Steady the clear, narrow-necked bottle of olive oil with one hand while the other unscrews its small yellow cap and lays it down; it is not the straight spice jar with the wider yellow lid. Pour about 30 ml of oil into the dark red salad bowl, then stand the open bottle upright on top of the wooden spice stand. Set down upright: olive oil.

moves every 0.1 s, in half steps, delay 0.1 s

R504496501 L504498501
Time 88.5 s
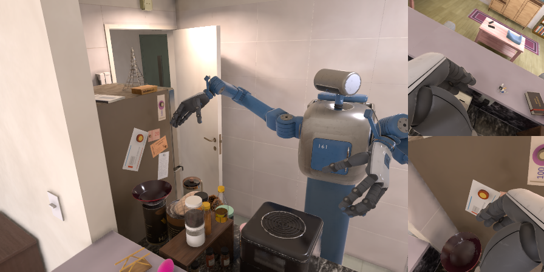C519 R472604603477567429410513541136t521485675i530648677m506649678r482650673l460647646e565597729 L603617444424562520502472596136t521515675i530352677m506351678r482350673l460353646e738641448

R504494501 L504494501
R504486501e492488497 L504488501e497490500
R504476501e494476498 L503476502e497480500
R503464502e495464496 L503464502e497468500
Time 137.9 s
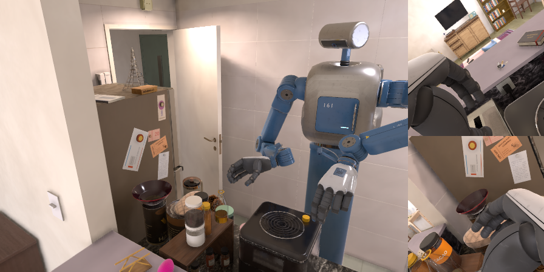C519 R538664548439537430424496564080t522515677i530617678m505617678r483617672l461621655e598671679 L601653457480597484562526575047t521468677i534400678m509400678r486443594l470444584e722546448

hold
hold
R502500501
hold
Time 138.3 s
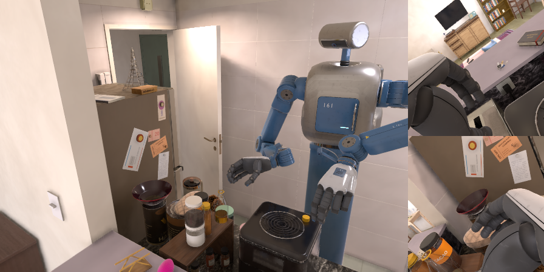C519 R538664548439537430424496564080t522515677i530617678m505617678r483617672l461621655e598671679 L601653457480597484562526574047t521468677i534400678m509400678r486443594l470444584e722546448

hold
hold
hold
hold
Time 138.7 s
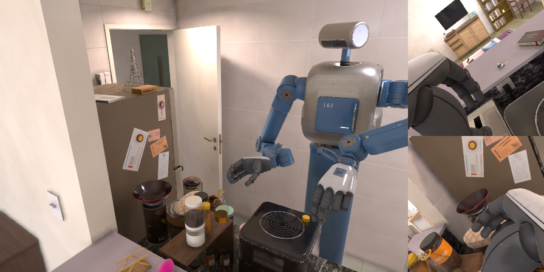C519 R538664548439537430424496564080t522515677i530617678m505617678r483617672l461621655e598671679 L601653457480597484562526575047t521468677i534400678m509400678r486443594l470444584e722546448

hold
hold
hold
hold
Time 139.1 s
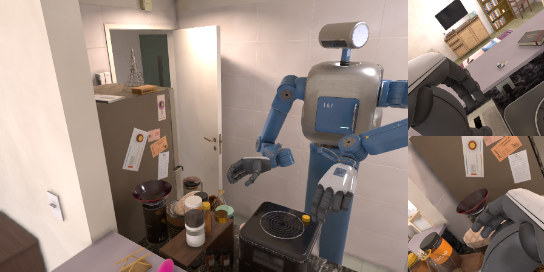C519 R538664548439537430424496564080t522515677i530617678m505617678r483617672l461621655e598671679 L601653457480597484562526575047t521468677i534400678m509400678r486443594l470444584e722546448

hold
hold
hold
hold
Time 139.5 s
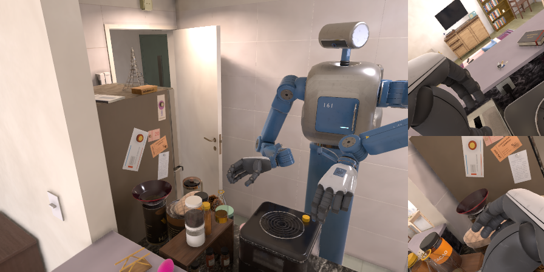C519 R538664548439537430424496564080t522515677i530617678m505617678r483617672l461621655e598671679 L601653457480597484562526575047t521468677i534400678m509400678r486443594l470444584e722546448

hold
hold
hold
hold
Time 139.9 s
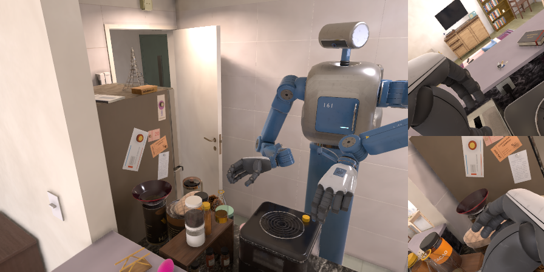C519 R538664548439537430424496564080t522515677i530617678m505617678r483617672l461621655e598671679 L601653457480597484562526575047t521468677i534400678m509400678r486443594l470444584e722546448

done
